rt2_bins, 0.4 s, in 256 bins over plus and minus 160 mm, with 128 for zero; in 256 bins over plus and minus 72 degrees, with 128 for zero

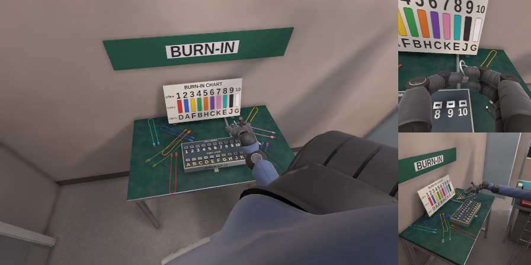R 570 -637 159, 67 -49 -55, -53 -84 9, 3, tips 0 -15 159, 15 8 158, -15 15 162. Base. Head -35 50. Camera 114 -51 952, 53 -36 -77, -57 -82 0

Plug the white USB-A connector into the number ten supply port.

0 110 135 93 117 131 138 255 128 128 128 128 128 128 128 128 128 128 128 128 128 128
